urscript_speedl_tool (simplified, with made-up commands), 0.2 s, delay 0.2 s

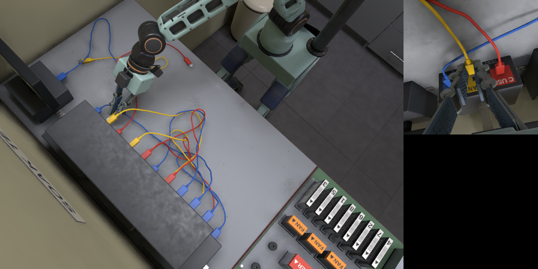R -164 910 377, -40 82 -41, 71 0 -70, 13. Base. Camera 1786, 11 94 32, 99 -12 0

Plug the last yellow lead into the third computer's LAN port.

speedl(in_tool([-0.001, -0.001, 0.003, 0.00, 0.00, 0.00]), a=5)
rq_move(255)
set_base([0.000, 0.000, 0.00])
